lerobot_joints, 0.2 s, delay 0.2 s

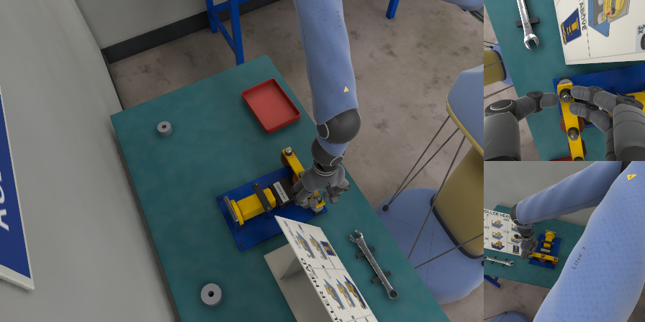R joints 122 17 -135 123 -46 9 -163, 612 -64 119, -1 0 -100, 98 -17 0, 17, tips 0 -21 158, 15 19 160, -15 19 160. Torso joints 751. Base. Camera 909 352 1182, -11 -50 -86, -93 35 -8
{"j1.pos": 122.3, "j2.pos": 17.3, "j3.pos": -135.1, "j4.pos": 123.0, "j5.pos": -46.2, "j6.pos": 9.4, "j7.pos": -163.3, "grip.pos": 11, "thumb_x.pos": 0.0, "thumb_y.pos": -20.7, "thumb_z.pos": 158.2, "index_x.pos": 15.2, "index_y.pos": 19.5, "index_z.pos": 159.9, "middle_x.pos": -15.2, "middle_y.pos": 18.8, "middle_z.pos": 160.5, "t1.pos": 750.7, "forward.pos": 0.0, "left.pos": 0.0, "turn_left.pos": 0.0}

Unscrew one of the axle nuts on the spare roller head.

{"j1.pos": 117.8, "j2.pos": 20.8, "j3.pos": -128.8, "j4.pos": 122.3, "j5.pos": -53.3, "j6.pos": 8.1, "j7.pos": -124.1, "grip.pos": 12, "thumb_x.pos": 0.0, "thumb_y.pos": -20.7, "thumb_z.pos": 158.3, "index_x.pos": 15.2, "index_y.pos": 19.2, "index_z.pos": 159.7, "middle_x.pos": -15.2, "middle_y.pos": 19.1, "middle_z.pos": 160.4, "t1.pos": 750.7, "forward.pos": 0.1, "left.pos": 0.1, "turn_left.pos": 0.0}
